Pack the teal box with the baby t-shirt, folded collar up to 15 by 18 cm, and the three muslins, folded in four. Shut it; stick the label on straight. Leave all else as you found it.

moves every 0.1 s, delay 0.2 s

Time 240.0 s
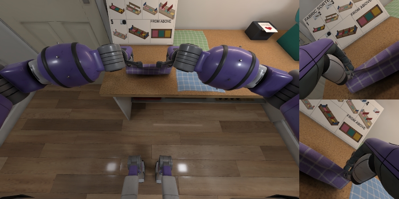C562 R525595351500596527501473596000t515541623i521554625m504556625r487551622e595555284 L476595352500596527499527404000t516456622i521442624m505441624r488444622e405551285 E500562

R500515481508500500500 L500515481508500500500
R499515480507500500500 L499514481508500500500
R499513480505500500500e502510490 L499513481506500500500e496510490
R500512481503500499500e502507492 L500512481e497507492
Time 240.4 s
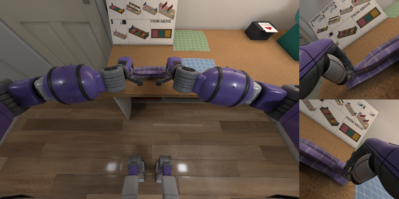C562 R525601344500592538501462592000t515541623i521554625m504556625r487551622e597562278 L476601344500593538499538407000t516456622i521442624m505441624r488444622e403557280 E500562

R500510485e501505494 L500510485501500500500e498506494
R500507490 L500507490t501494498e499504496
R500504495 L500504495
hold
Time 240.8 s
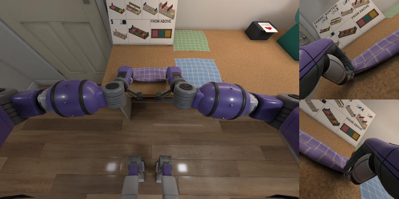C562 R525605337501590544501456590000t515541623i521554625m504556625r487551622e598565274 L476605337500590543499543410000t516456622i521442624m505441624r488444622e402561276 E500562

R500500500 L500500500
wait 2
R500500501t501507498i500496499m501498499r500502500 Lt500498499i500504499m500501500r500499500
Rt500499500i500501500m500501500r500506500 L500499501t500507502i500499500m500498501r500495500
R500499502t500491501i500507500m500506500r500508499 L500499502t499514503i500495501m499495501r500492500
